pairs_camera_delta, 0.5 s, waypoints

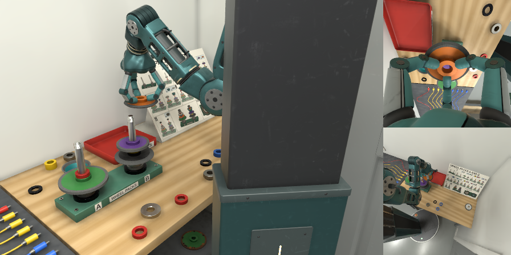R -150 -78 955, 1 91 42, 44 37 -82, 34, tips 0 -26 136, 22 13 136, -21 12 136. Base. Camera 541, -1 -91 -41

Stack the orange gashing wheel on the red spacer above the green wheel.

position x=-74 y=+28 z=-94 rotation rx=+0.0 ry=-0.4 rz=-0.4 grip=-15 thumb thumb_x=+0 thumb_y=+11 thumb_z=-6 index index_x=-16 index_y=-9 index_z=-10 middle middle_x=+16 middle_y=-9 middle_z=-11 | base forward=+0 left=+0 turn_left=+0.0
